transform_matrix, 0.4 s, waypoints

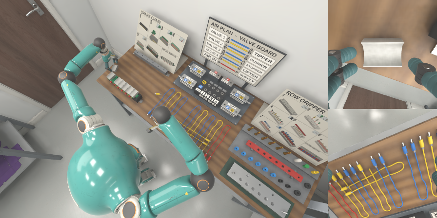R 372 11 1088, 0 0 -100, 0 100 0, 126, tips 0 -75 146, 12 74 147, -12 74 147. L 304 701 901, 1 1 -100, -77 -63 -1, 65, tips 0 42 146, 12 -40 147, -12 -40 147. Base. Camera 305 -184 1905, 14 34 -93, 86 -51 -6
right matrix: -1.000 0.002 0.000 0.372 0.002 1.000 0.001 0.011 0.000 0.001 -1.000 1.088; gripper: 0.126; thumb: 0.000 -0.075 0.146; index: 0.012 0.074 0.147; middle: -0.012 0.074 0.147
left matrix: 0.634 -0.773 0.011 0.304 -0.773 -0.634 0.007 0.701 0.002 -0.013 -1.000 0.901; gripper: 0.065; thumb: 0.000 0.042 0.146; index: 0.012 -0.040 0.147; middle: -0.012 -0.040 0.147
base: 0.000 0.000 0.000

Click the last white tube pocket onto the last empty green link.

left matrix: 0.641 -0.767 0.022 0.304 -0.767 -0.641 0.012 0.701 0.005 -0.025 -1.000 0.878
